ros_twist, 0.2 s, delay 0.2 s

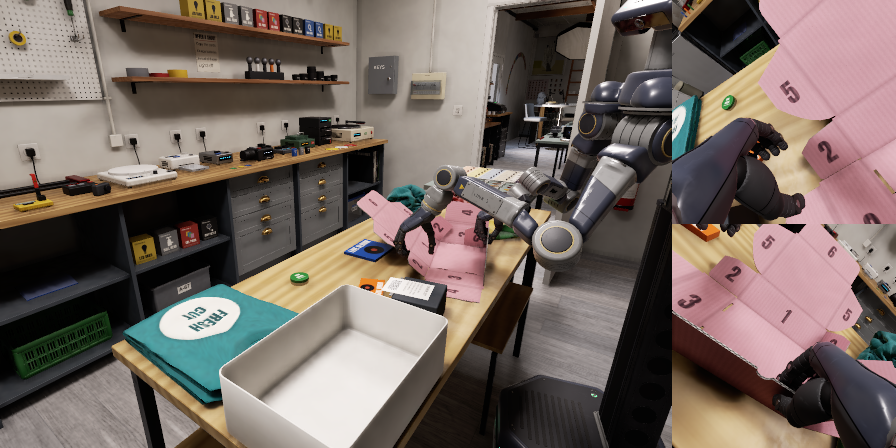R 368 -55 860, 0 1 -100, 100 0 0, 0, tips 15 39 123, 23 50 125, 4 51 124, -12 51 121, -27 51 109. L 553 191 895, -18 -1 -98, -98 1 18, 60, tips 15 -9 124, 21 -84 125, 4 -84 125, -13 -85 121, -28 -87 109. Base. Camera 384 1221 1336, 36 -87 -33, -93 -38 -1

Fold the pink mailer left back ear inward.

right_twist: {linear: {x: 0.000, y: 0.000, z: 0.000}, angular: {x: 0.00, y: 0.00, z: 0.00}}
right_gripper: {position: 0.000}
right_thumb: {thumb_x: 0.000, thumb_y: 0.000, thumb_z: 0.000}
right_index: {index_x: 0.000, index_y: 0.000, index_z: 0.000}
right_middle: {middle_x: 0.000, middle_y: 0.000, middle_z: 0.000}
right_ring: {ring_x: 0.000, ring_y: 0.000, ring_z: 0.000}
right_little: {little_x: 0.000, little_y: 0.000, little_z: 0.000}
left_twist: {linear: {x: -0.003, y: -0.072, z: -0.078}, angular: {x: 0.00, y: 0.02, z: 0.02}}
left_gripper: {position: 0.060}
left_thumb: {thumb_x: 0.000, thumb_y: 0.000, thumb_z: 0.000}
left_index: {index_x: 0.000, index_y: 0.000, index_z: 0.000}
left_middle: {middle_x: 0.000, middle_y: 0.000, middle_z: 0.000}
left_ring: {ring_x: 0.000, ring_y: 0.000, ring_z: 0.000}
left_little: {little_x: 0.000, little_y: 0.000, little_z: 0.000}
cmd_vel: {linear: {x: 0.000, y: 0.000}, angular: {z: 0.00}}
